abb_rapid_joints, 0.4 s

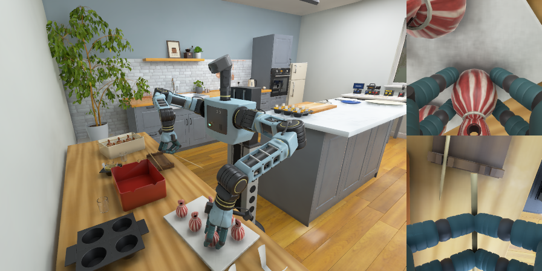R joints 111 25 -106 108 -73 77 68, 401 -35 107, -1 1 -100, -98 -18 1, 0, tips 19 -6 109, 19 6 109, -19 6 109, -19 -6 108. L joints 112 78 -125 80 -73 66 50, 495 491 35, 20 -16 -97, 60 80 0, 28, tips 19 22 132, 19 -22 132, -19 -23 132, -19 23 132. Torso joints 630. Base. Camera 773 888 540, -51 -80 -32, -84 54 -2
T_ROB_R: MoveAbsJ [111.3,24.8,-106.5,108.1,-73.1,77.2,68.3], vmax, fine, tool0;
T_ROB_R: g_MoveTo 0.0;
T_ROB_R: Set_thumb [18.6,-5.5,108.8];
T_ROB_R: Set_index [18.6,6.3,109.0];
T_ROB_R: Set_middle [-18.6,6.3,108.9];
T_ROB_R: Set_ring [-18.6,-5.5,108.2];
T_ROB_L: MoveAbsJ [112.0,77.8,-125.2,80.5,-73.4,65.5,50.4], vmax, fine, tool0;
T_ROB_L: g_MoveTo 28.5;
T_ROB_L: Set_thumb [18.6,22.3,131.7];
T_ROB_L: Set_index [18.6,-22.4,131.7];
T_ROB_L: Set_middle [-18.6,-22.9,131.8];
T_ROB_L: Set_ring [-18.6,22.9,131.8];
Set_torso [630.3];
Set_base [0.0,0.0,0.0];

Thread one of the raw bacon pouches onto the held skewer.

T_ROB_R: MoveAbsJ [105.1,14.9,-108.7,100.9,-77.5,72.0,69.4], vmax, fine, tool0;
T_ROB_R: Set_thumb [18.6,3.4,100.9];
T_ROB_R: Set_index [18.6,-6.6,97.8];
T_ROB_R: Set_middle [-18.6,-7.7,96.8];
T_ROB_R: Set_ring [-18.6,7.5,96.2];
T_ROB_L: MoveAbsJ [112.0,77.9,-125.2,80.7,-73.5,65.5,50.5], vmax, fine, tool0;
T_ROB_L: g_MoveTo 10.1;
T_ROB_L: Set_thumb [18.6,16.9,128.8];
T_ROB_L: Set_index [18.6,-11.8,128.2];
T_ROB_L: Set_middle [-18.6,-12.0,127.8];
T_ROB_L: Set_ring [-18.6,12.0,127.8];
Set_base [-0.1,0.0,0.0];
